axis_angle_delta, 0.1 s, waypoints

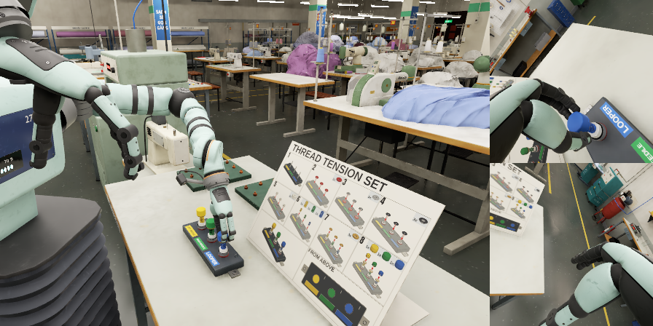R 467 -310 1224, 0 0 -100, 100 0 0, 81, tips 13 -10 103, 18 89 104, 3 90 105. L 503 89 881, 1 -1 -100, -59 80 -1, 27, tips 13 -19 105, 20 -59 105, 5 -59 105. Base. Camera 664 -575 1336, -14 92 -37, 99 15 -1

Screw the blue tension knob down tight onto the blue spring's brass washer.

right position: 0.0 0.1 0.0; rotation: -0.86 0.46 -0.21 0.1
left position: 0.1 0.0 0.0; rotation: -0.01 -0.01 1.00 44.5; gripper: 2.6; thumb: 0.0 0.0 0.0; index: 0.0 0.0 0.0; middle: 0.1 -0.1 0.0
base: 0.0 0.0 0.0
